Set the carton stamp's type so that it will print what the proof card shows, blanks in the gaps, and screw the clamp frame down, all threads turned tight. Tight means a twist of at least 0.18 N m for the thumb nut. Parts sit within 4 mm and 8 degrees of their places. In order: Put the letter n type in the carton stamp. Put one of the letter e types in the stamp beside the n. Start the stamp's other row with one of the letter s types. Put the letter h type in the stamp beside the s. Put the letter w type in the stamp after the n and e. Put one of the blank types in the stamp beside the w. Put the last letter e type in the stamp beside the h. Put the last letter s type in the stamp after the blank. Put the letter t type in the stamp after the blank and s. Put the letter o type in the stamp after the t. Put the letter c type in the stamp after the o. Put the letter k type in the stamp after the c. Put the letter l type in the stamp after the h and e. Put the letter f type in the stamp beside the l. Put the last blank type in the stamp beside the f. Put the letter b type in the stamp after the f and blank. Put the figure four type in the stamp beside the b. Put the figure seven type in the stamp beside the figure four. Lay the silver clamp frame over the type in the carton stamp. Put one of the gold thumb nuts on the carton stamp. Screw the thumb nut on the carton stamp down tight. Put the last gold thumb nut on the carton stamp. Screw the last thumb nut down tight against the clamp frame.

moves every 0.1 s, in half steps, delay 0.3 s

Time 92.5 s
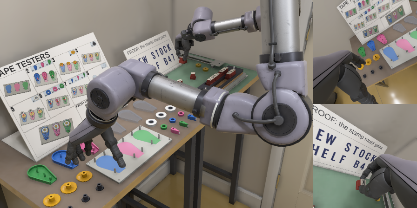C531 R527654609499600501449498586002t514535624i522560625m505544568r489540560l473538555e606586546 L466636416518598492582481447096t515512623i526395624m505394625r484394622l460398603e553584379

R555502393492496492500m500500497r500501498l500501498
R553504398492496492500
R542510418495496493500
R530518442496498495500m500501499r500501499l500501499
R516528470
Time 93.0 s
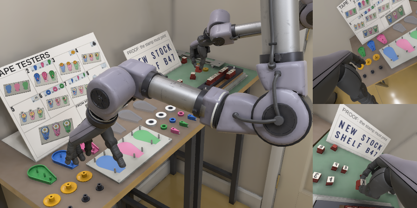C531 R542653580506600495446507584002t514535624i522560625m505544564r488542557l473539552e622583528 L466636416518598492582481447096t515512623i526395624m505394625r484394622l460398603e553584379

R505532491
R500522500
hold
hold
hold
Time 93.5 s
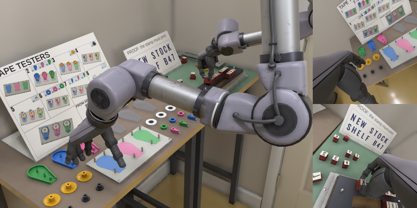C531 R548659569509599493445510583003t514535624i522560625m505545563r488543556l472540551e625582515 L466636416518598492583481447096t515512623i526395624m505394625r484394622l460398603e553584379

R503498501
R505498502502500499500
R505500502
R502504499502502499500t504511496i499489496l500501500
R500506500
R498508501500500500500
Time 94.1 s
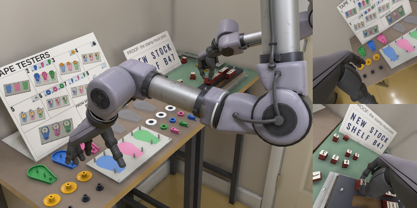C531 R549660569509599494445510583003t514535624i522560625m505545563r488543556l472540551e626582515 L466636416518598492582481447096t515512623i526395624m505394625r484394622l460398603e553584379

R499508503502500504500
R504508498508500510500
R507508495512500512500
R507510495510500513500
R505508496506500510500
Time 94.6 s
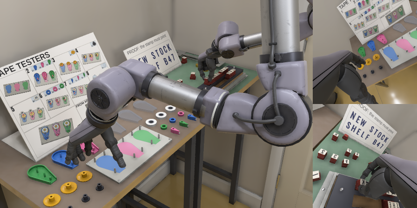C531 R548661570508600495446509584003t515534624i522560625m505545563r488543556l472541551e625582515 L466636416518598492583481447096t515512623i526395624m505394625r484394622l460398603e553584379

R503508497503500507500
R501506497502500504500
R500504500
R500502500
hold
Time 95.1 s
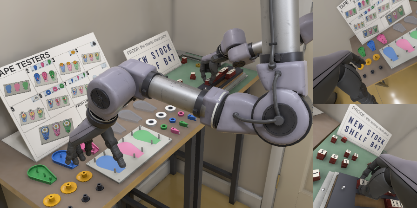C531 R549663569498600503445497584003t515534624i522560625m505545563r488543556l472541551e628580513 L466636416518598492582481447096t515512623i526395624m505394625r484394622l460398603e553584379

hold
R500498500t501506499i500494499
Rt499500500i500499500
Rt500499500i500500499
Ri500501499
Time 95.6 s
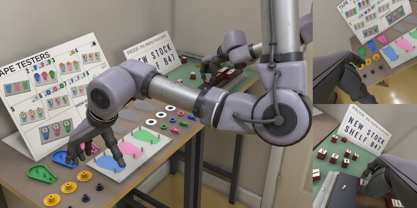C531 R549664569498600503445496584003t515534624i522560625m505545563r488543556l472541551e628580513 L466636416518598492582481447096t515512623i526395624m505394625r484394622l460398603e553584379

Rt501500500
R500496500t501499499i500501500
R500484500t500496499i500504500
R501472502t500496500
R498464512t500496500m500499503r500499503l500499502
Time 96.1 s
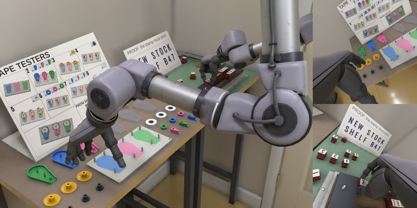C531 R549664569498600503445496584006t515532624i522562625m505545563r488543556l472541551e628580513 L466636416518598492582481447096t515512623i526395624m505394625r484394622l460398603e553584379

R492462527500502500500t500498501m500499506r500499505l500499504
R483476563498504501500t500498501m500500506r500499505l500499504
R477492596498506501500i500500501m500500506r500499506l500499504
R472498615498508501500m500500505r500499505l500499504
R469500619498508501500m500500504r500499504l500499503
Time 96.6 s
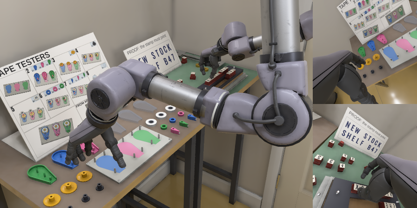C531 R549656572498600503446496584012t515527624i522566625m505544566r488542558l472540553e631579515 L466636416518598492582481447096t515512623i526395624m505394625r484394622l460398603e553584379

R470500621498510501500l500499502
R471498623499510503500
R471498623499508503500i500501500m500500501
R470500621498508501500
R470500616500508500500
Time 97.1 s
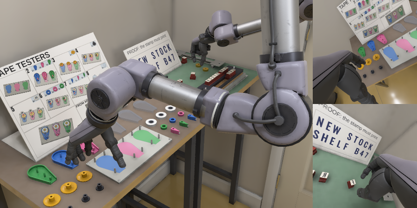C531 R542655602497600500452498588014t515526625i522566626m505544573r489540566l473538559e623580543 L466636416518598492583481447096t515512623i526395624m505394625r484394622l460398603e553584379

R473504613501508502500
R478526589501506502500
R484548561500504500500
R492552527500502500500
R497540508
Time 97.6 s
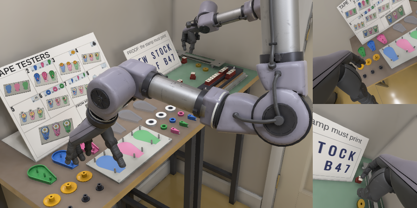C531 R534656635495600498459499591014t515526625i522567626m505544574r489540566l473538559e604579562 L466636416518598492583481447096t515512623i526395624m505394625r484394622l460398603e553584379

R501524497
hold
R499502498
hold
hold
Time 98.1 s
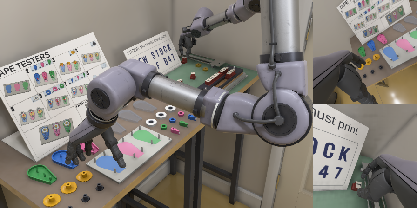C531 R532666644494600498461499592014t515526625i522567626m505544574r489540566l473538559e588581564 L466636416518598492583481447096t515512623i526395624m505394625r484394622l460398603e553584379

hold
R497516499t500505500i500495500
R497530499500498500500t500506500i499494500
R496520500t500506500i499493500
Rt500506500i499493500
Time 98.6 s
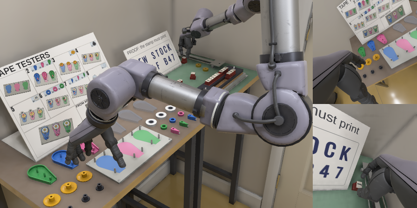C531 R531666643494600499461499592014t515526625i522567626m505544574r489540566l473538559e587581564 L466636416518598492582481447096t515512623i526395624m505394625r484394622l460398603e553584379

Rt500502499i500497499
Rt501506498i500494497m500500499
Rt501511497i499490496m500500497r500500497l500500498
R500496500t502513496i499488496
R500476500m500500497r500500497l500500497
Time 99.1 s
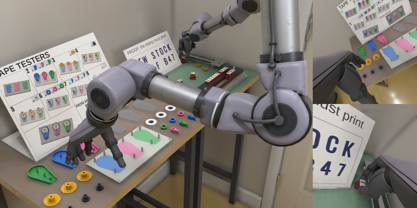C531 R531670643494600498460499592006t515531625i522560626m505544574r489540566l473538559e583581563 L466636416518598492582481447096t515512623i526395624m505394625r484394622l460398603e553584379

R503454497500504500500i499488496m500500497r500500497
R515452479500522500500m500500497l500500498
R527464454500544500500m500500497r500500497l500500498
R540482429500570500500
R549494415500588500500m500500497r500501497l500501498
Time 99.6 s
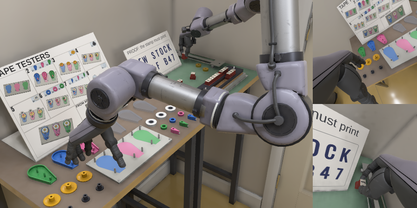C531 R531663643494600499463499593004t514533624i522560626m505544569r489540561l473538556e588581564 L466636416518598492582481447096t515512623i526395624m505394625r484394622l460398603e553584379

R555500408500596500500
R555502408500600500500m500500497r500501498l500501498
R552504411497596499500
R546510418497584499500
R533530439499562498500m500501499r500502499l500501499
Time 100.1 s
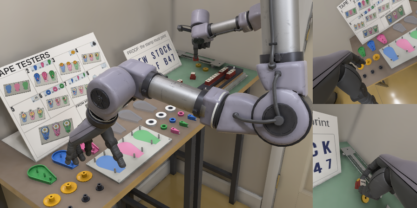C531 R544659622494600504537499593004t514533624i522560626m505544565r488541557l473539553e600585551 L466636416518598492582481447096t515512623i526395624m505394625r484394622l460398603e553584379

R520550464498538496500
R507548486497516499500
R500536496
R500518500
R499506498
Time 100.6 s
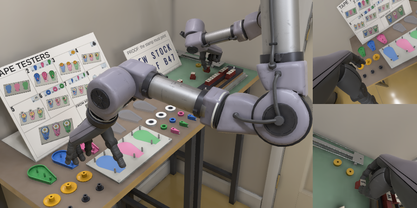C531 R553667606497600506582499558004t514533624i522560626m505545563r488543556l472540551e594589541 L466636416518598492583481447096t515512623i526395624m505394625r484394622l460398603e553584379

hold
hold
R500500500t502509498i499491497
Rt501503499i500497499
R500498500t500499500i500501500
hold
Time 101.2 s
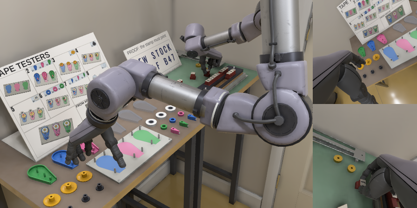C531 R553670606497600505582499557004t514533624i522560626m505545563r488543556l472540551e592590540 L466636416518598492582481447096t515512623i526395624m505394625r484394622l460398603e553584379

Ri500501500
R501498502t500499500
R500488500t500497500i500502500
R500478500500498500500t501494500i501506500m500499503r500499503l500499502
R501476502499482498500t501496500i501505500m500499507r500498506l500498505
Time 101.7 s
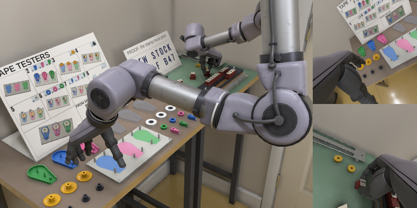C531 R553670606497600505582499557007t514531624i522562626m505545563r488543556l472540551e592590541 L466636416518598492582481447096t515512623i526395624m505394625r484394622l460398603e553584379

R501482502499462498500m500498507r500497507l501498505
R503492501499438498500m500500506r500498506l500499505
R503496503499420498500i500499500m500500504r500499504
R502498504501412497500l500500502
R499500503501408497500m500500502r500500501
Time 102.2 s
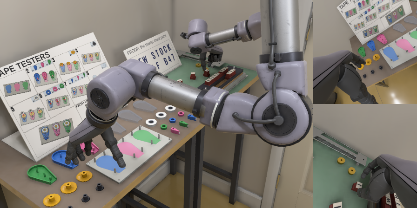C531 R553665606497600504568499573014t515526624i522567626m505543570r489540562l473538556e598589540 L466636416518598492582481447096t515512623i526395624m505394625r484394622l460398603e553584379

R499500503500408500500l500500501
R501500502500410500500r500500501
R501500502502416499500
R499500503500430500500
R498504501501452502500
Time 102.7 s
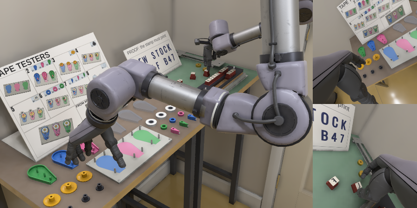C531 R553665607498600502490498600014t515526624i522566626m505543574r489540565l473538559e617584540 L466636416518598492582481447096t515512623i526395624m505394625r484394622l460398603e553584379

R499506503501470502500
R500506500500484500500
R500502500
hold
hold
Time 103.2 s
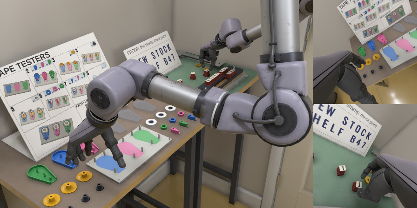C531 R553666607498600502444497583014t515526624i522566626m505543574r489540566l473538559e626577546 L466636416518598492582481447096t515512623i526395624m505394625r484394622l460398603e553584379

hold
R498516501t500502500i500497500
R496530500498502501500t500505500i499493500
R497522497t500505500
R500506500t500505500i499493499
Rt500504500i499493499
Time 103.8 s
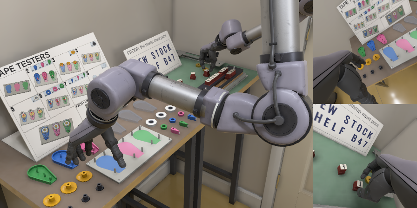C531 R553668607498600502443498582012t515527624i522565626m505543574r489540566l473538559e625578545 L466636416518598492582481447096t515512623i526395624m505394625r484394622l460398603e553584379

Rt501502500i500496499
Rt501506498i500493497m500500499r500500499l500500499
R500496500t501511496i499490495m500500497r500500497l500500497
R500476500t501512496i499489496
R502454499m500500497r500500497l500500498
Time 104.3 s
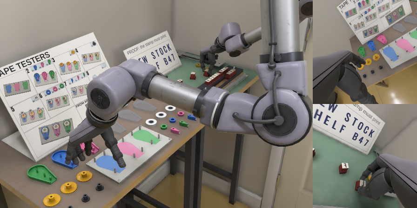C531 R553670607498600501444498583005t515530625i521558626m505543574r489540566l473538559e623579545 L466636416518598492583481447096t515512623i526395624m505394625r484394622l460398603e553584379

R509434490503500501500m500500497r500500497l500500498
R517426473503500503500i499489496m500500497r500500497l500500498
R534450447505500507500t503511497m500500497r500500497l500500498
R549476424506500508500
R558496411506500510500m500500497r500501497l500501498
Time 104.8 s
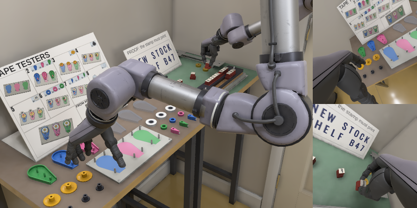C531 R554658605497600503444496583003t514532624i521558626m505543569r489540561l473538555e630574547 L466636416518598492582481447096t515512623i526395624m505394625r484394622l460398603e553584379

R557502414507500512500
R545512432506500508500m500500497r500501498l500501498
R530524453502500506500
R513530475500498504500m500501498r500501499l500501499
R506530493
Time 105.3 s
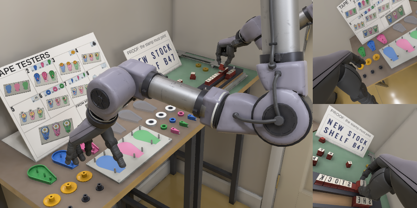C531 R567654585489599510445486582004t514532624i521558626m505543565r488541557l473539553e647564537 L466636416518598492582481447096t515512623i526395624m505394625r484394622l460398603e553584379

R500520500
hold
hold
hold
R503500501
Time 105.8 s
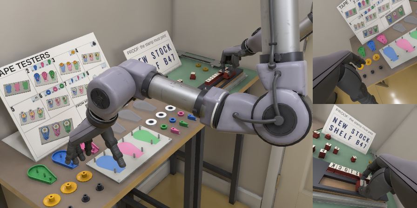C531 R569660580487599510445484582004t514532624i521558626m505544563r488542556l472540551e647564533 L466636416518598492583481447096t515512623i526395624m505394625r484394622l460398603e553584379

R504500505501504502500
R505502507499506503500
R504506505
R504508500500502500500
R501508502498502494500
R495506504491500489500
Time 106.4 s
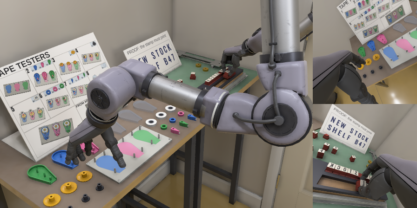C531 R570660581486598510447484583004t514532624i521558626m505544563r488542556l472540551e647564534 L466636416518598492582481447096t515512623i526395624m505394625r484394622l460398603e553584379

R494506507490500487500
R497508508493500488500
R499510503494500490500
R499510503
R501506502
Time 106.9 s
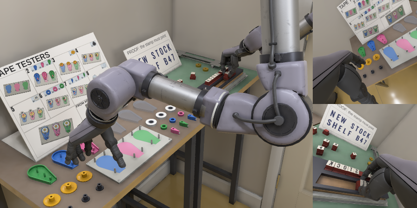C531 R570662582492600505447492584004t514532624i521558626m505544563r488542556l472540551e645567532 L466636416518598492583481447096t515512623i526395624m505394625r484394622l460398603e553584379

hold
hold
Rt502507499i500493498r500501500
R503498503t500501500i500499500r500501500
Rt500499500i500501500r500499500
Rr500499500
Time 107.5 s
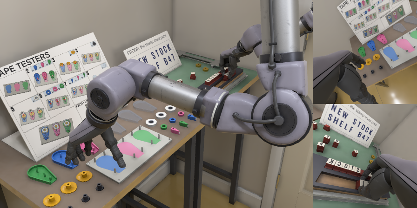C531 R570664582497600502446496584004t515532624i521558626m505544563r488542556l472540551e643569531 L466636416518598492583481447096t515512623i526395624m505394625r484394622l460398603e553584379

Rt500500499i500501499
R501498502t500499500i500501500
R500484500t500496500i500504500
R498470501t500495500i501507500m500499505r500499504l500499503
R493464503500496500500m500499506r500499505l500499504
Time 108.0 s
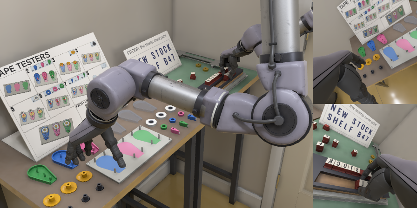C531 R570664583497600502446496584007t515530624i522560625m505544563r488542556l472540551e643568531 L466636416518598492582481447096t515512623i526395624m505394625r484394622l460398603e553584379

R482464509500492500500t500499500i500503500m500500506r500498506l500499505
R458478524500482500500t500501500m500500506r500499506l500499505
R434492538500472500500m500500505
R416498548499466498500
R412500549499464498500m500500502l500500501
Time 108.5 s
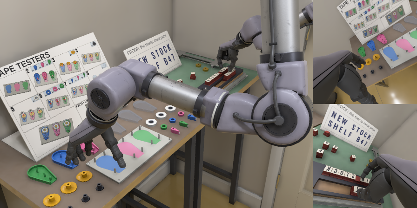C531 R568656584497600502443497582015t514525624i522567626m505544569r489540562l473538556e646565535 L466636416518598492582481447096t515512623i526395624m505394625r484394622l460398603e553584379

R414504548502462499500r500500501
R421510545502464499500
R440530533500474500500
R463546520500484500500
R483544507
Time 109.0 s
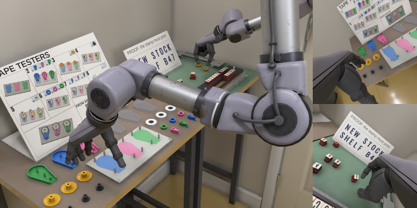C531 R545656597497600501419497558014t515526624i522567626m505543574r489540566l473538559e633573547 L466636416518598492583481447096t515512623i526395624m505394625r484394622l460398603e553584379

R496530502
R500516500
hold
R500500500
hold
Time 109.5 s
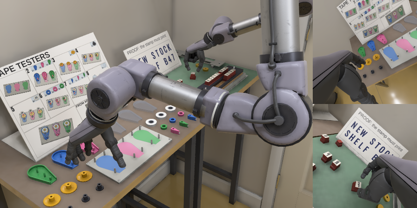C531 R538666601497600500413497550014t515526624i522567626m505543574r489540566l473538559e619580548 L466636416518598492583481447096t515512623i526395624m505394625r484394622l460398603e553584379

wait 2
R497516499500502500500t501503500i500497500
R497528499500504500500t500504500i499495500
R497520497t500504500
Rt500504500i500495500
Ri499495500
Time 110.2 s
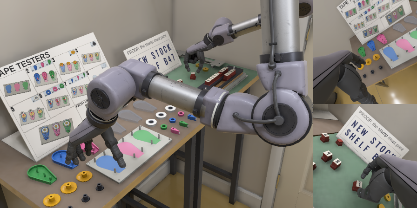C531 R538667601497600500414497550013t515527624i522566626m505543574r489540566l473538559e618581547 L466636416518598492582481447096t515512623i526395624m505394625r484394622l460398603e553584379

Rt500503500i499495500
Rt500502500i500497499
R500496500t501507498i500494497m500500498r500501498l500500499
R501474502t501511497i499490496m500500497r500500497l500500497
R502448499500502500500i499490496m500500497r500500497
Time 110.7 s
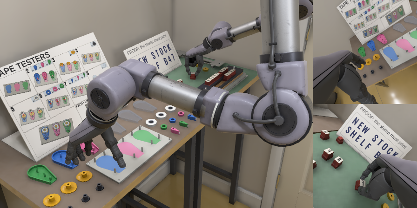C531 R537670601497600500414497551006t515531624i522560626m505543574r489540566l473538559e616582546 L466636416518598492583481447096t515512623i526395624m505394625r484394622l460398603e553584379

R517430489501508502500t502511497i499489496m500500497r500500497l500500498
R534426473502514504500m500500497r500500497l500500498
R564452450503524507500m500500497r500500497l500500498
R585482434504536509500m500500497r500500497l500500498
R597500421503540512500
